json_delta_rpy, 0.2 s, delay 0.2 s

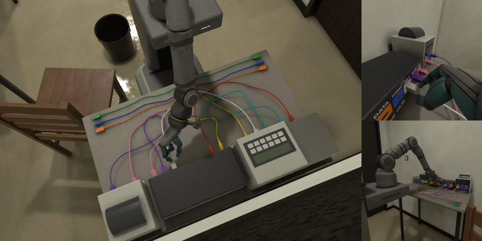R 600 -181 70, 64 3 -77, 4 -100 0, 6, tips 7 29 102, 12 57 105, 5 37 53. Base. Camera 814 -197 974, -34 8 -94, 37 93 -5

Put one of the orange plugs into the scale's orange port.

{"arm": {"position": {"x": -19.1, "y": 35.5, "z": 2.5}, "rotation": {"roll": -0.2, "pitch": -0.5, "yaw": 8.0}, "grip": 0.11, "thumb": {"thumb_x": 3.2, "thumb_y": -2.5, "thumb_z": 1.2}, "index": {"index_x": 0.0, "index_y": -1.0, "index_z": 1.1}, "middle": {"middle_x": 0.0, "middle_y": -0.2, "middle_z": 5.0}}}
